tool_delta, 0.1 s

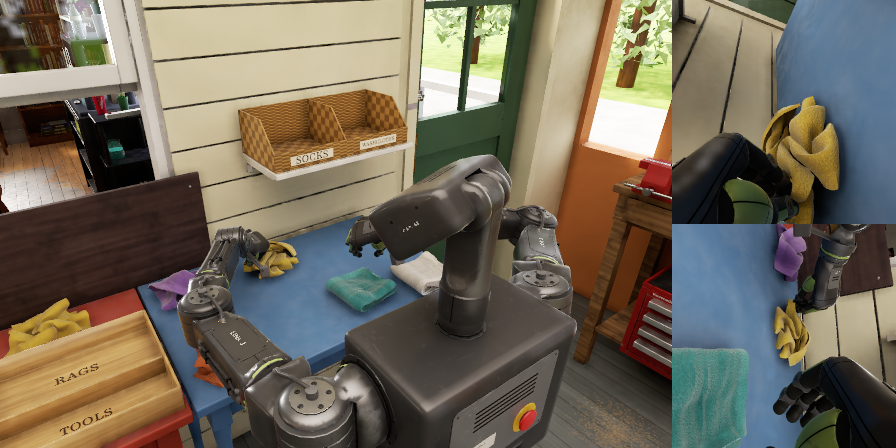R 71 612 1009, 12 83 55, -98 0 20, 30, tips 15 24 124, 21 69 126, 4 70 125, -13 70 122, -28 72 109. L -250 683 1082, -36 84 41, -59 13 -79, 0, tips 16 -46 124, 20 -61 126, 6 -46 125, -13 -47 122, -28 -49 110. Base. Camera 1536, -1 46 89, 100 2 0

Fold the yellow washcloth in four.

R500500500500500500499t500500500i500500500m500500501r500500500l501500500 L499502495500501498501t503470485i500519493m499508495r500500500l500500500 B500500500
